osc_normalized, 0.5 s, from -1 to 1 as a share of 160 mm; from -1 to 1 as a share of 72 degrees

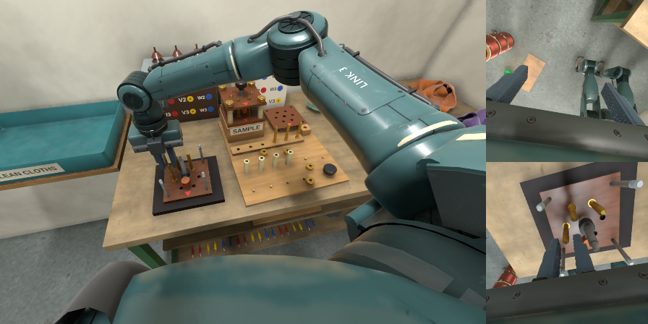R 516 -45 108, 0 0 -100, -28 -96 0, 20. L 332 366 313, 0 0 -100, 0 -100 0, 110. Base. Head -30 48. Camera 98 -39 514, 58 -34 -74, -50 -87 0

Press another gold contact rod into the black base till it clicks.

[-0.004, -0.386, 0.397, 0.004, 0.002, 0.018, 0.57, 0.000, 0.000, 0.000, 0.000, 0.000, 0.000, -1.00, 0.000, 0.000, 0.000, 0.000, 0.000]
